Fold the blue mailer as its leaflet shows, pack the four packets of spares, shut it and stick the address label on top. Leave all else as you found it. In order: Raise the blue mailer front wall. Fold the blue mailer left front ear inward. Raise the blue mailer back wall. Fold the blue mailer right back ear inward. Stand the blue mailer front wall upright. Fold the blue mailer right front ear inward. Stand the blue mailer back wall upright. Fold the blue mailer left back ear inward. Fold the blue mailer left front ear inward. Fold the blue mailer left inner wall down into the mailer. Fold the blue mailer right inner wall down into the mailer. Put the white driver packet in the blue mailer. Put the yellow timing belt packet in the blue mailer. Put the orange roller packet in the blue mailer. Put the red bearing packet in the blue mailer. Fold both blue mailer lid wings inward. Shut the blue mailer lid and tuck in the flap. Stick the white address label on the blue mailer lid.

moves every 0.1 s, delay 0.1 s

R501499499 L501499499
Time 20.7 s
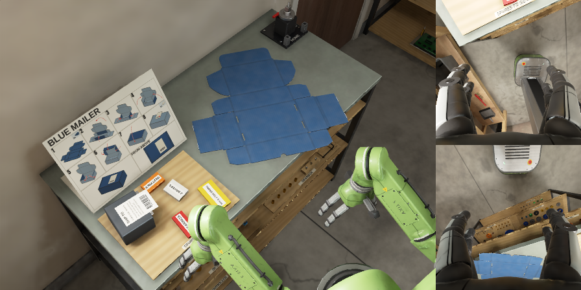C557 R588793386500600500407500463126t518426647i518574647m482574647r482426647e636754330 L489793348500600500593500537126t518574647i518426647m482426647r482574647e542753296

hold
Re500499500 Le498507502
hold
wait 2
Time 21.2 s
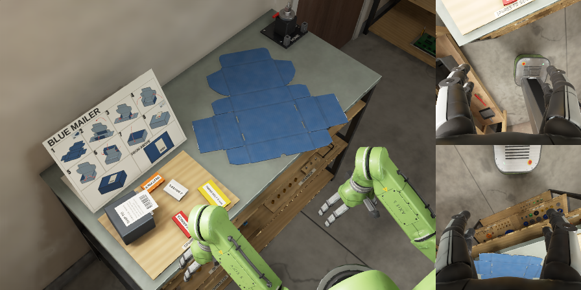C557 R588793385500600500407500463126t518426647i518574647m482574647r482426647e636754330 L490793348500600500593500537126t518574647i518426647m482426647r482574647e541755297

hold
R501500499
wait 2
B502499500
B508496501
B517491503
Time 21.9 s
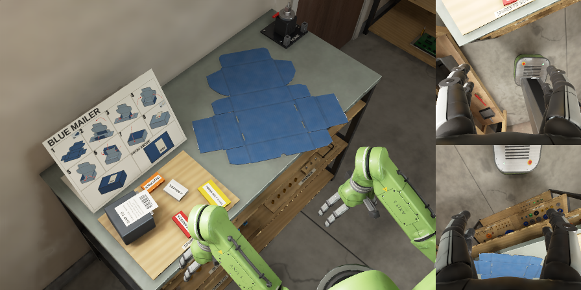C557 R588793386500600500407500463126t518426647i518574647m482574647r482426647e636754331 L490793348500600500593500537126t518574647i518426647m482426647r482574647e541755297

B526487505
B535483506
B543479507
L500501504 B549475508
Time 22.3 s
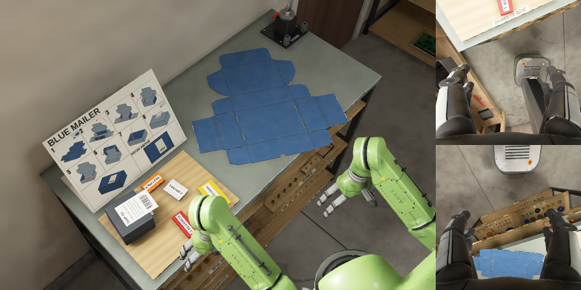C557 R588793395500600500407500462126t518426647i518574647m482574647r482426647e637754342 L490793357500600500593500538126t518574647i518426647m482426647r482574647e542755307

B554473510
B557472510
B559471510
B560470510
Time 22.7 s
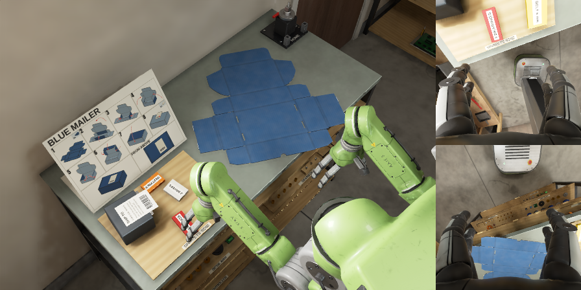C557 R587793420500600500409500460126t518426647i518574647m482574647r482426647e637754367 L490793379500600500592500540126t518574647i518426647m482426647r482574647e543755330

B559470510
B557472510
B552474509
B547476508
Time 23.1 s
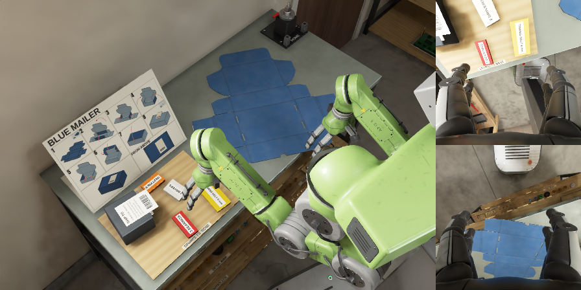C557 R585793447500600500410500457126t518426647i518574647m482574647r482426647e637754395 L490793404500600500590500543126t518574647i518426647m482426647r482574647e545755355

B541479507
B533484506
B525488505
B516492503
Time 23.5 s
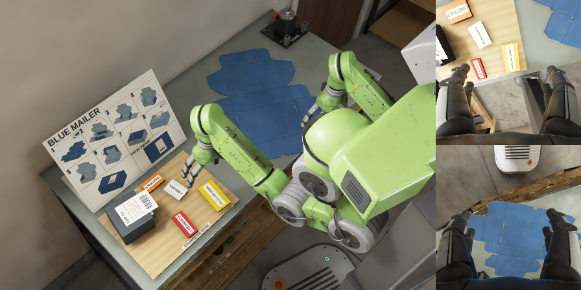C557 R584793467500600500411500455126t518426647i518574647m482574647r482426647e637754415 L489793421500600500589500545126t518574647i518426647m482426647r482574647e545755373

hold
hold
hold
hold
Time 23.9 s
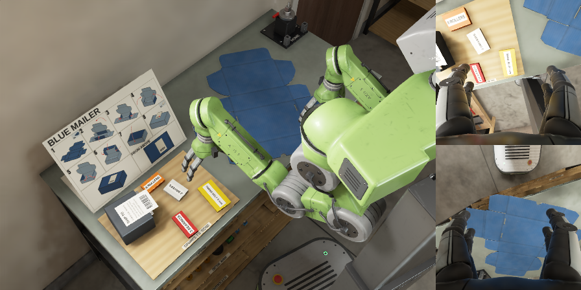C557 R583793471500600500411500455126t518426647i518574647m482574647r482426647e637754420 L489793425500600500589500545126t518574647i518426647m482426647r482574647e545755377

hold
hold
hold
hold
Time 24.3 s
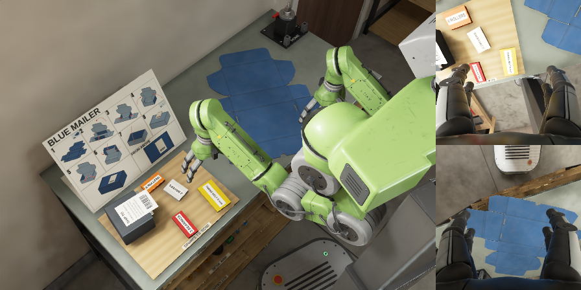C557 R583793470500600500411500455126t518426647i518574647m482574647r482426647e636754420 L488793424500600500589500545126t518574647i518426647m482426647r482574647e545755378

hold
hold
hold
R501502500 L501502500
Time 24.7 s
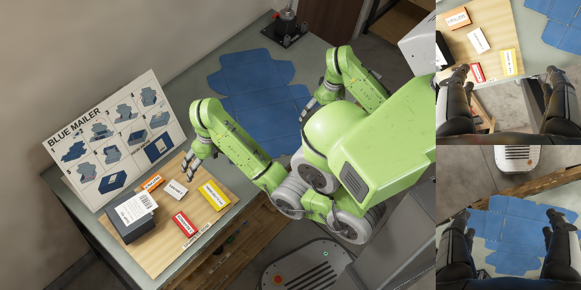C557 R583793470500600500411500455126t518426647i518574647m482574647r482426647e636754420 L488793424500600500589500545126t518574647i518426647m482426647r482574647e545755378

R501509500e500509500 L501509500e500509500
R501517500e500517500 L501517500e500517500
R500524499e500523500 L500524499e500523500
R500526499e500525500 L500526499e500525500
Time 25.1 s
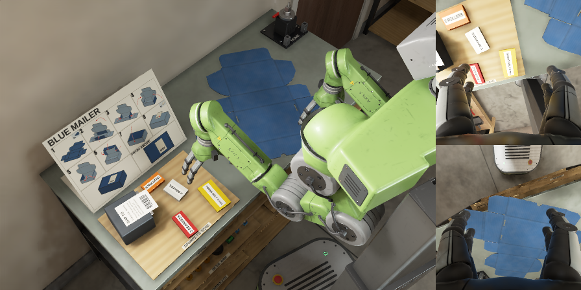C557 R583797470500600500411500455126t518426647i518574647m482574647r482426647e636758420 L489797424500600500589500545126t518574647i518426647m482426647r482574647e545759378

R501525499e500525500 L501524499e500525500
R501521500e500523500 L501521499e500523500
R501514499e499518501 L501514499e499518501
R501506499e499510500 L501506499e499510500
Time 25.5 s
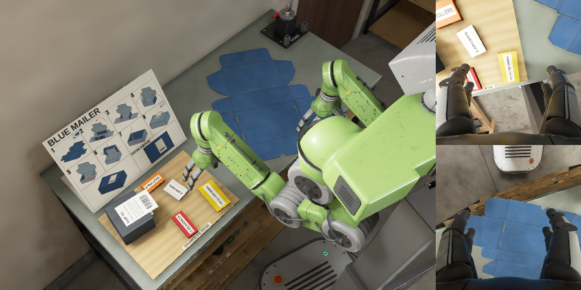C557 R583808470500600500411500455126t518426647i518574647m482574647r482426647e636768420 L488808424500600500589500545126t518574647i518426647m482426647r482574647e545769378

Re500503500 Le500502500
hold
hold
hold
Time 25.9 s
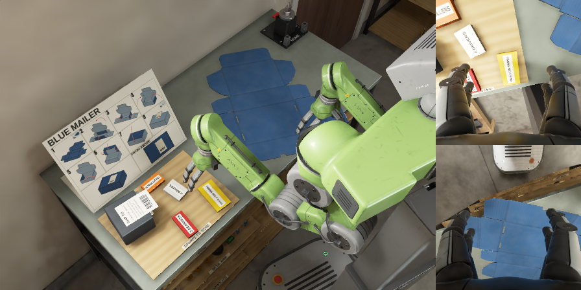C557 R583809470500600500411500455126t518426647i518574647m482574647r482426647e636770420 L488809424500600500589500545126t518574647i518426647m482426647r482574647e545771378

R509500516509497496500t500503500i500498500m500498500r500502500 Lt500497500i500503500m500503500r500497500
R519498535519493490500t500505501i500493502m500493502r500507502e500507500 Lt500495502i500507503m500507503r500493503
R529489556531488483500t500502500i500498500m500498500r500502500e500510499 Lt500498500i500502500m500502500r500498500
R533476569540484477500t500504500i500496500m500496500r500504500 Lt500496500i500504500m500504500r500496500
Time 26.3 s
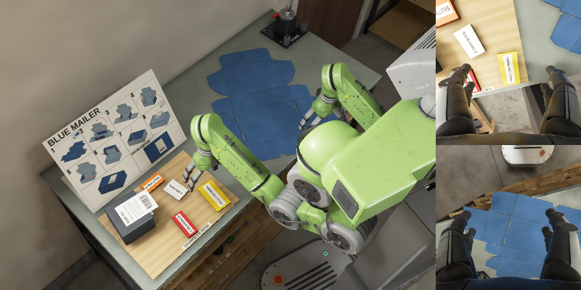C557 R587809478506599512413511451126t518429647i518571647m482571647r482429647e636771420 L488809424500600500589500545126t518571647i518429647m482429647r482571647e545771378

R529458572545482474500i500498499m500498499r500502499 Lt500498499i500502499m500502499r500498499
R520444567545480472500i500497499m500497499r500503499 Lt500497499i500503499m500503499r500497499
R507432555544478471500t500503499i500497499m500497499r500503499 Lt500497499i500503499m500503499r500497499
R495424543544477470500t500503500i500496500m500496500r500504500 Lt500496500i500503500m500503500r500497500
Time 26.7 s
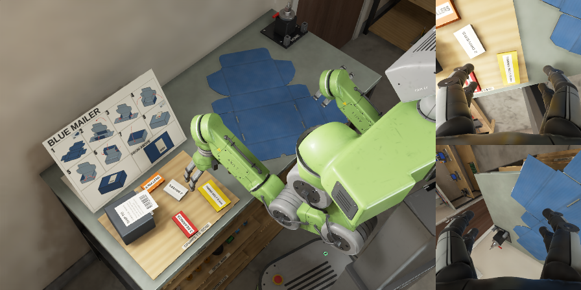C557 R598793508526570567439566455118t518433647i518567647m482567647r482433647e637776419 L489809424500600500589500545119t518568647i518433647m482433647r482567647e545772378

R481420527543476469500t500503500i500495500m500495500r500505500 Lt500496500i500504500m500504500r500496500
R469421513541476468500t500503500i500495500m500495500r500505500e510505492 Lt500497500i500505500m500505500r500495500
R455426497539475467500t500503500i500495500m500495500r500505500e510503492 Lt500497500
R445433483538474465500t500505500i500495500m500495500r500505500e510505493 Lt500495500i500504500m500504500r500496500e500499500
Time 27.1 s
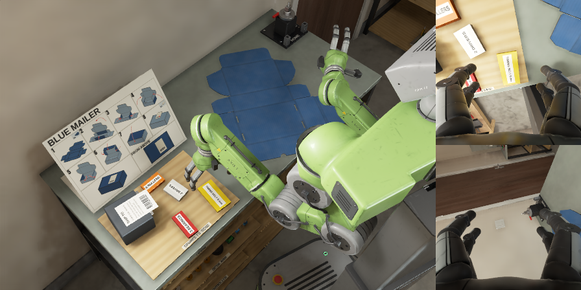C557 R592760522516510598487599492109t518437647i518561647m482561647r482438647e640780417 L489809424500600500589500545109t518563647i518438647m482438647r482562647e545772378

R437446469536473464500t500503500i500495500m500495500r500505500 Lt500497500i500504500m500504500r500496500
R433460458534473463500t500505500i500495500m500495500r500505500 Lt500495500i500504500m500504500r500496500
R430479447533473461500t500503500i500495500m500495500r500505500 Lt500498500i500504500m500504500r500496500
R430495440531474460500t500505500i500495500m500495500r500505500 L500497501t500495500i500504500m500504500r500496500
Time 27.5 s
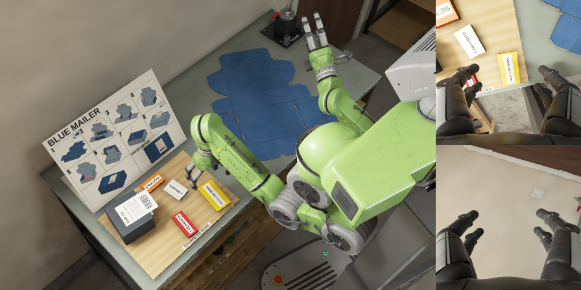C557 R565736511473465590529586542098t518441647i518556647m482556647r482444647e643781414 L488809424500600500589500545100t518558647i518443647m482443647r482557647e545771378

R436515436529474458500t500503500i500495500m500495500r500505500 L494485507502496500500t500498500i500505500m500505500r500495500
R442532434528474457500t500505500i500495500m500495500r500505500 L486472516503493500500t500495500i500505500m500505500r500495500
R453551436527476455500i500496500m500496500r500505500 L477466534506490500500t500492500i500505500m500505500r500495500
R464564439526477454500t500506500i500495500m500495500r500505500e512474493 L473469553508490501500t500495500i500505500m500505500r500495500e465485534
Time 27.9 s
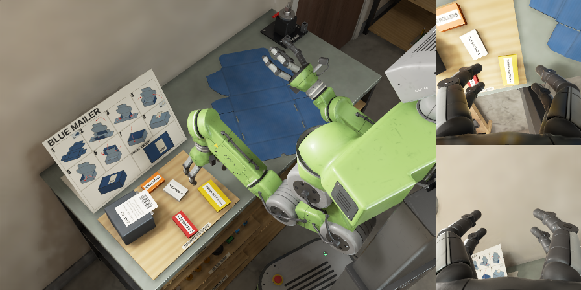C557 R537740486425466556544537582087t518446647i518550647m482550647r482450647e649777411 L486804427500600502587499550091t518554647i518448647m482448647r482552647e541767380

R479577446524478452500t500503500i500496500m500495500r500505500e511487494 L477486572509493503500t500493500i500505500m500505500r500495500e478495522
R494586455522481451500t500506500i500495500m500495500r500505500 L486504584509498505500t500498500i500505500m500505500r500495500e475508542
R514591467521484451500t500503500i500495500m500496500r500504500 L501510590509503507500t500493500i500505500m500505500r500495500
R530591476520485450500t500506500i500495500m500495500r500505500 L515506591510507507500t500497500i500505500m500505500r500495500
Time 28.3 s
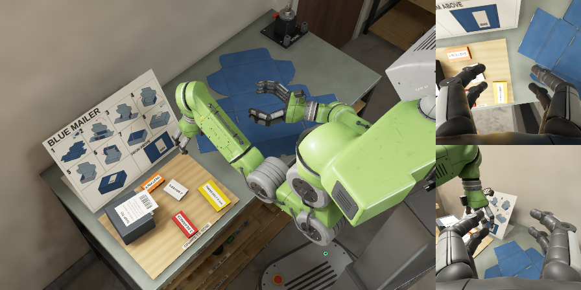C557 R526771462404511526524481595077t518452647i518545647m482545647r482456647e653771409 L477798455497599512582495557077t518546647i518453647m482453647r482547647e529763396

R547584487520487450500t500499500i500497500m500497500r500503500 L530506586510510508500t500493500i500505500m500505500r500495500
R561577496520490449500t500507500i500489499m500488499r500512499 L541511581510511507500t500497500i500505500m500505500r500495500
R574565506520493449500t500502500i500498500m500498500r500502500 L550522574509512507500t500496500i500505500m500505500r500495500
R579551513519495451500t500507500i500495500m500495500r500505500 L555531568509513506500t500495500i500505500m500505500r500495500
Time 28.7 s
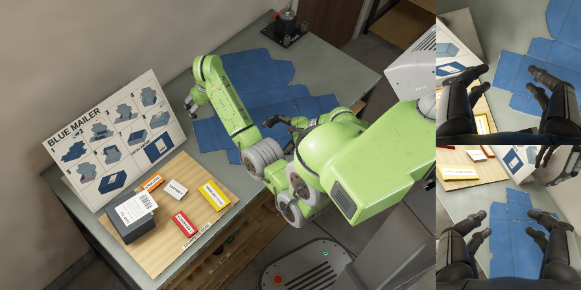C557 R543808456427565522482452586068t518456647i518539647m482539646r482461646e658773407 L486802491491597524588497547065t518540647i518459647m482459647r482541647e528766413

R567533514515497460500t500505500i500498501 L561535561508514505500i500505500m500505500r500495500
R548518511510499472500t500507500i500495500m500495500r500505500 L564532555508513504500t500495500i500505500m500505500r500495500
R526507506505500485500i500495500r500505500 L555524541507511504500t500495500i500505500m500505500r500495500
R510502502t500505500 L539516526506508503500t500498500i500502500m500502500r500498500
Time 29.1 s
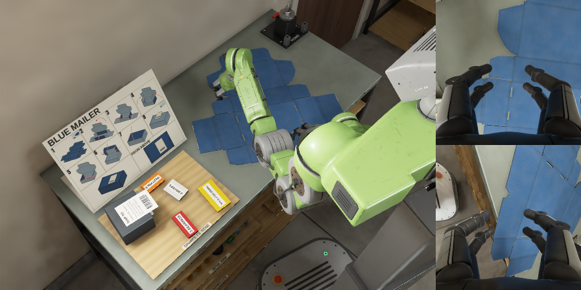C557 R571824461469588536451453574055t518463647i518534647m482534647r482466646e660774407 L510814518490594534595499530055t518535647i518464647m482464647r482536647e537769423

Rt500504499i500495499m500495499r500505499 L521507512t500493499i500511498m500511498r500489498
R500499499500500499500t500509498i500487497m500487497r500512497 L508503502502502500500t500498500i500502500m500502500r500498500
Rt500502500i500498500m500498500r500502500 Lt500495499i500507499m500507499r500493499
R500500499i500503501m500503501r500497501 Lt500501501i500498501m500498501r500502501
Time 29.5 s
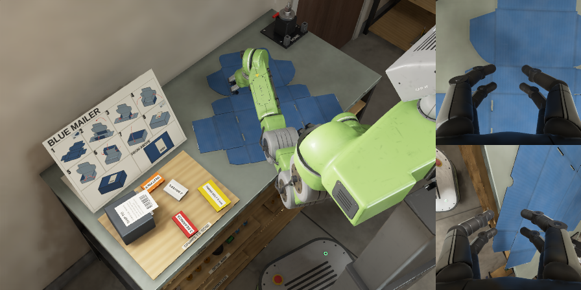C557 R574824462473589537449455573041t518470646i518527646m482528646r482473646e660774407 L521818525490592539597500523041t518529646i518472646m482472646r482528646e542770425

hold
hold
Ri500502500 Lt500501500i500498500m500498500r500502500
R501500498
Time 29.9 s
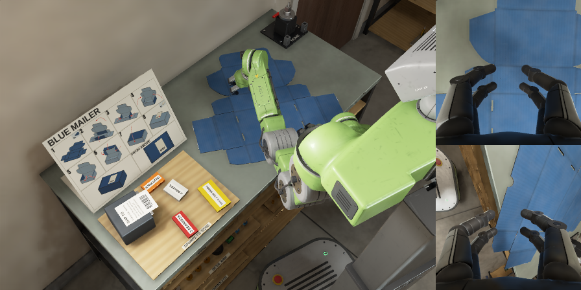C557 R574824462474589537449455573043t518470647i518529647m482530646r482470646e660774407 L521819525491591539597500523044t518530647i518470647m482470647r482530647e542770425

hold
hold
hold
L502511491t500498500i500502500m500502500r500498500
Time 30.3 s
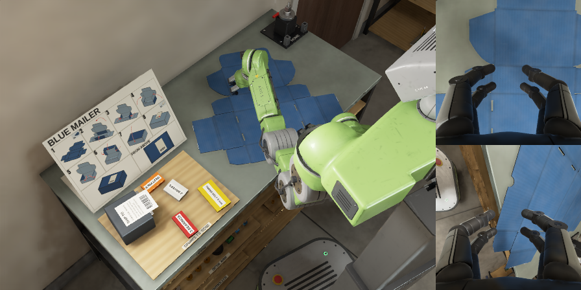C557 R574824462474589537449455573045t518470647i518530647m482530646r482470646e660774407 L521819525491591539597500523045t518531647i518469647m482469647r482531647e542771425

L503523484t500493498i500509498m500509498r500491498
L503530480t500495500i500505500m500505500r500495500
L502527483t500492498i500510498m500510498r500490498
L501523489t500500501i500500501m500500501r500500501
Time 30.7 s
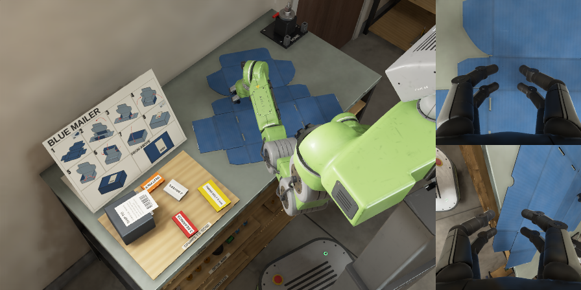C557 R574824462474589537449455573045t518470647i518530647m482530646r482470646e660774407 L522828519491591539597500523034t518525646i518475646m482475646r482525646e543775420

L500517495
L500510498
Lm500497501r500503501
Li500499500m500496501
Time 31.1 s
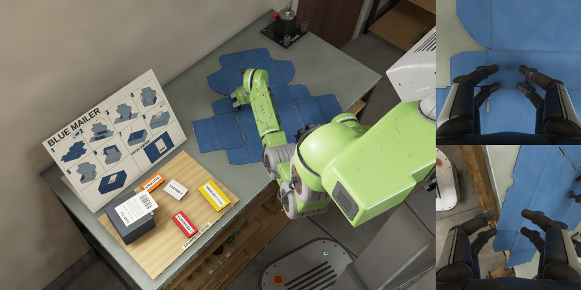C557 R574824462474589537449455573045t518470647i518530647m482530646r482470646e660774407 L522832517491591540597500523034t518525647i518475646m482477646r482523646e543778417

Lr500504501
R500500498t500501500 L501506497m500496502r500505502
R501504489t500504499i500494499m500494499r500506499 L502506491m500495502
R502507481t500501500i500499500m500499500r500501500 L504506484r500506502
R502506484 L505506479m500495502r500506502
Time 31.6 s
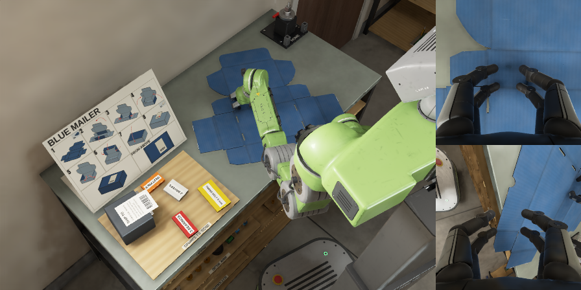C557 R574825460474589537449455573043t518471647i518530646m482530646r482471646e661775407 L522832517491591540597500523035t518525647i518475647m482476646r482524646e543779416

L505506479m500495501
Ri500501500 L503506485m500496501
R500499499
hold
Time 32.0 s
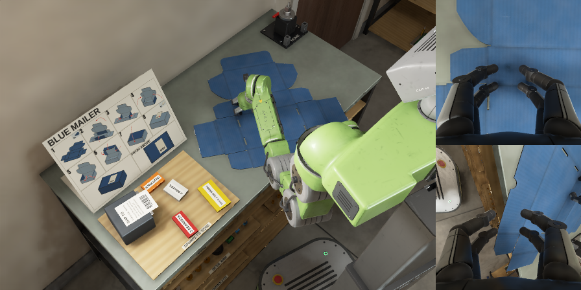C557 R575827456474589537449455573042t518471647i518529646m482529646r482471646e664775408 L524832511491591540597500523035t518525647i518475647m482474647r482526647e544781410

hold
hold
hold
R499500499 Lr500503500
R498500499 Lm500498501
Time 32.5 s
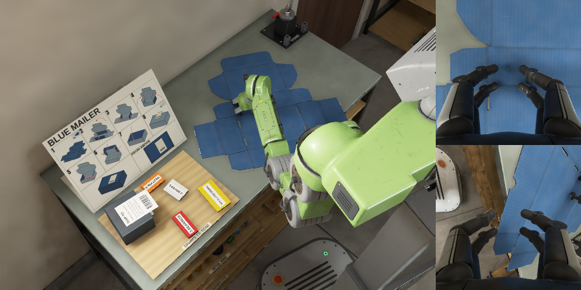C557 R575827456474589537449455573042t518471647i518529646m482529646r482471646e664775408 L524832510491591540597500523035t518525647i518475647m482474647r482526647e544781410

Lr500502500
hold
hold
R501511499 L500499501500507500500r500501501
R501522499 L500493505501515500500
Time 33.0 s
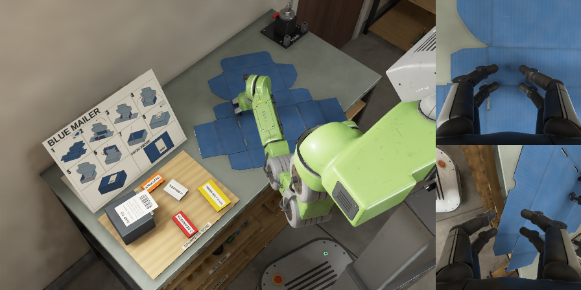C557 R574827456474589537449455573042t518471647i518529646m482529646r482471646e663776408 L523832510491591540597500523035t518525647i518475647m482474647r482527646e544781410

R501526500 L499491512503523499500r500500501
R500522501 L498493516504529499500m500501500r500498500
R500513500 L498497517504532500500m500502499r500498499
L498499516504530500500r500498499
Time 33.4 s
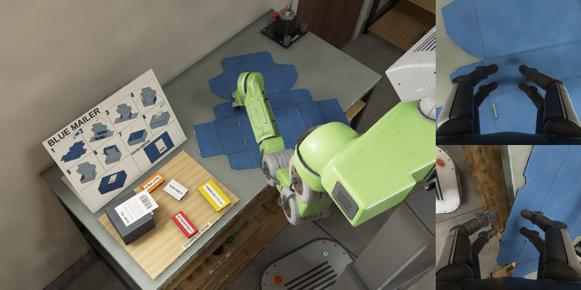C557 R574836457474589537449455573042t518471647i518529646m482529646r482471646e663778408 L523830515503590543600499493035t518525647i518475647m482472648r482528648e541779413

L498505510503521500500
L499510504502510499500
L500508500
L501504499500501500500
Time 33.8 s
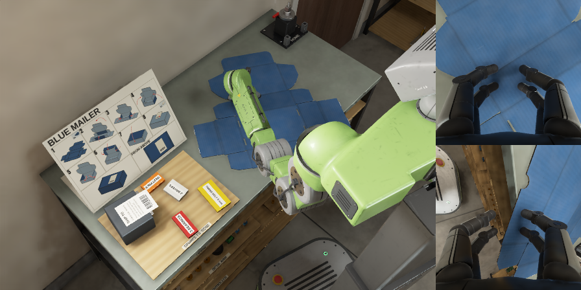C557 R574837457474589537449455573042t518471647i518529646m482529646r482471646e664778408 L523832520517588544593500464035t518525647i518475647m482475646r482526646e537777419

hold
hold
hold
R500500500
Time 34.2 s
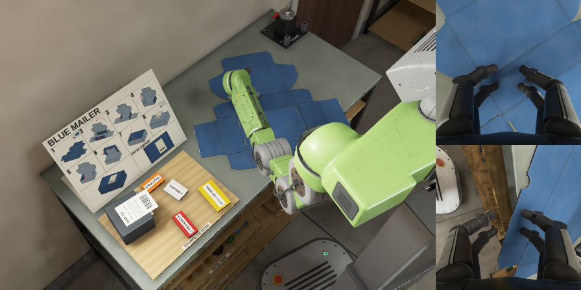C557 R574837457474589537449455573042t518471647i518529646m482529646r482471646e663778408 L523832520518588544593500462035t518525647i518475647m482475646r482526646e536777420

R499500505 Lm500499501
R497499514e491509498 Lr500499501e501501499
R496492517t500502500i500498500m500498500r500502500e488512499 Le501500499
R496479513501501500500t500506499i500492499m500492499r500508499
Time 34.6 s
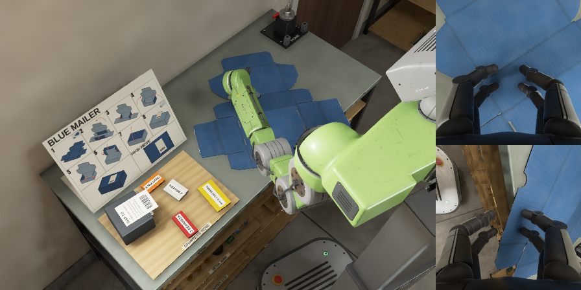C557 R574837459474589537449455573042t518471647i518529646m482529646r482471646e662779408 L523832520518588544593500463035t518525647i518475647m482475646r482526646e536776420

R496465510500505500500t500504500i500496500m500496500r500500501
R493454511500510499500t500505498i500493498m500493498r500508498
R490449515499513499500t500509497i500487496m500487496r500515495 Lm500499501
R488449518498514499500t500515494i500478491m500478491r500526490 Lm500499501
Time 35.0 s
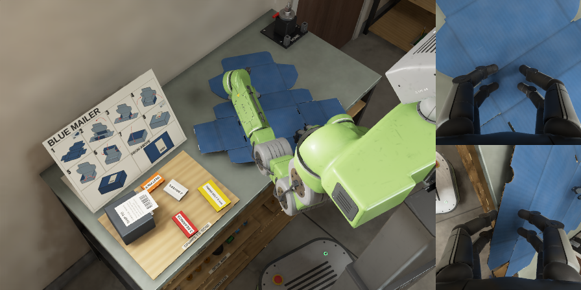C557 R572825464476589538454455576032t518476646i518524646m482524646r482473647e656779409 L523832520518588544593500463035t518525647i518475647m482475647r482525647e536776420

R487454522498514498500t500518493i500475489m500475489r500527488
R486458525497513498500t500512495i500483492m500483492
R486465525497510498500t500508499i500487497m500492499r500518494
R486472524497508499500t500511497i500483494m500488496r500524490 Lr500501501
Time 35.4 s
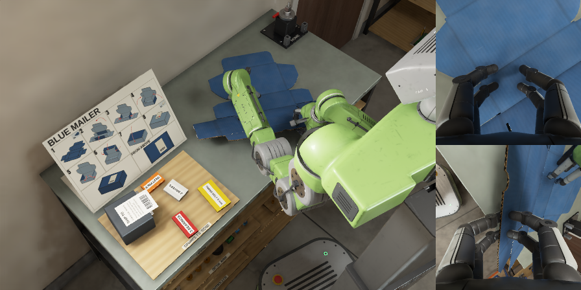C557 R568806473485591539469458585001t518490641i518507640m482503638r482488642e642774415 L523832520518588544593500463035t518525647i518475647m482474647r482525647e536776420

R487479522496507499500t500511496m500487495
R488483520496506499500t500511495i500485492m500487493r500523488 Lm500503499r500502500
R491488517497504498500i500485492m500486492 Lr500503500
R493493512 Lm500505499
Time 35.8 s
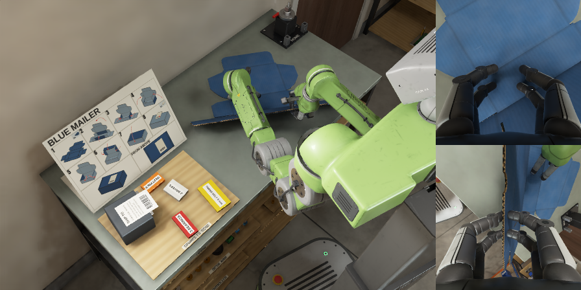C557 R563796482490593536477463590000t518491642i518505641m482503640r482490643e629768423 L523832520517588544593501462035t518525647i518475647m482470648r482524647e536776420

R496496507499501499500 Lm500505499r500504501
R497498504 Lm500506499r500504501
R497499502499500500500 Lr500505501
R498500501 Lm500505500
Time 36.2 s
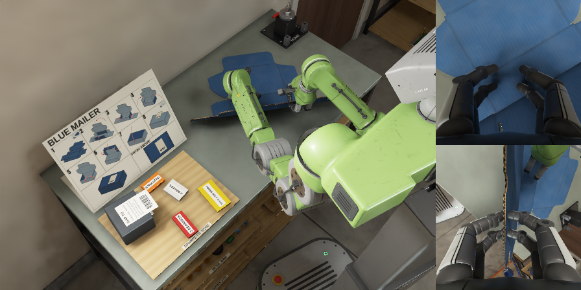C557 R562793486492594534479465591000t518492642i518505641m482503640r482490643e625766426 L523832520517588544593501462035t518525647i518475647m482473646r482523646e536776420

Lm500503500r500506502
hold
Lr500506502
Lr500507502
Lm500501500
L501495498r500508502
L501480498m500500501
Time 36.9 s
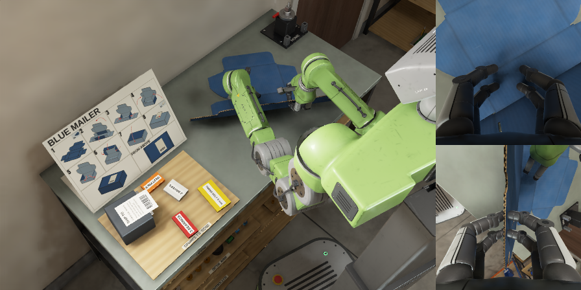C557 R561792486492594533479466591000t518492642i518505641m482503640r482490643e625766426 L523832520518588544593500462035t518525647i518475647m482476646r482524646e536776420

R504504495498497499500i500486493m500485491r500521489 L498466495499496498500m500499500
R513508487494493497500e505508498 L492461487498491494500r500498500
R521511481490490496500e508511498 L486467478497485490500t500499500i500501500r500494499
R522512479489489496500e508510497 L481478472495481487500
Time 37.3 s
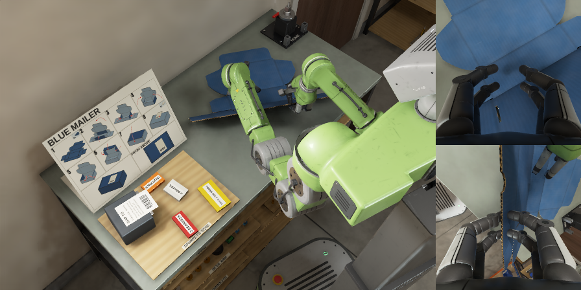C557 R563794484492595529474469592000t518491643i518505641m482504640r482490643e626767426 L521821518518588544595496468035t518525647i518475646m482476646r482531648e536774418

R522512480489489495500e509505497 L479488469494479485500m500501500r500497499e494496493
R521513481489489495500t500513493i500486493r500522487e508503497 L477493469494478484500t500495499i500506499m500506499r500493498e493501493
R516511485490492496500 L477493468494478484500t500499500i500502500m500501500r500497500
R508506492494496497500 L477493468494478484500t500497499i500504499m500503499r500495499
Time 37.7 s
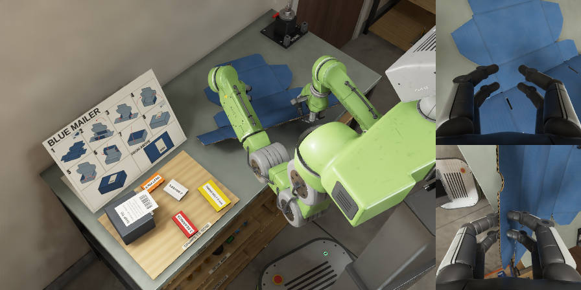C557 R572799476493599515459484590000t519490644i518505641m482504640r482489644e631771424 L513814506523587543597476497031t518524647i518476646m482477646r482525647e532773411

L477492468494478484500t500501501i500499501m500499501r500500501
L477492468494477484500
R501501499 L478492468494478484500t500499500i500502500m500501500r500498500
Rt500514492i500487494r500524486 L478492468494478484500t500499500i500501500m500501500r500499500
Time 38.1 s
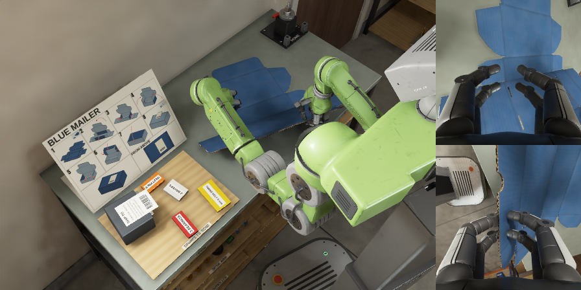C557 R574801474494599510456488589000t519490644i518506641m482504640r482489644e632770423 L504811494529585545585456529029t518522647i518478647m482478646r482522647e530772403

L478492469494478485500
L478493469494478485500
L484494475495483488500
L492497487
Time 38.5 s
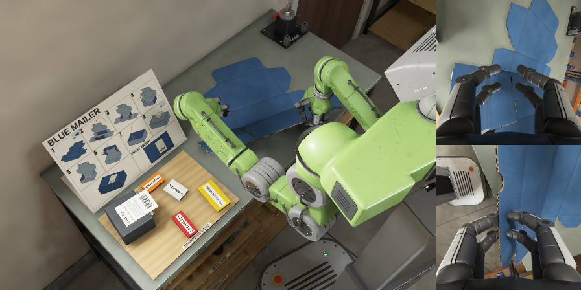C557 R574801474494599510456489589000t519490643i518506641m482504640r482489644e632770423 L494808481532581548560443556027t518521647i518479647m482479646r482521647e528769396

L498499497499498498500
L501500500
hold
hold
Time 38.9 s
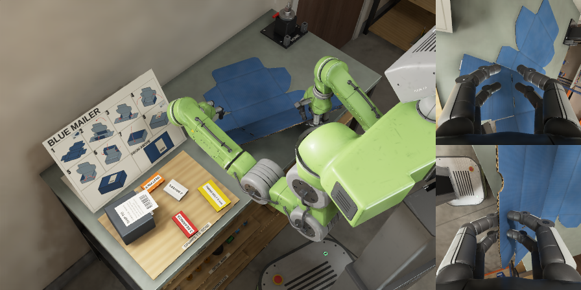C557 R574801474494599510456489589000t519490643i518506641m482504640r482489644e632770423 L492808478534580549551441562027t518521647i518479647m482479646r482521647e527768395

Ri500488495
R503501499
L502499500
R502501499
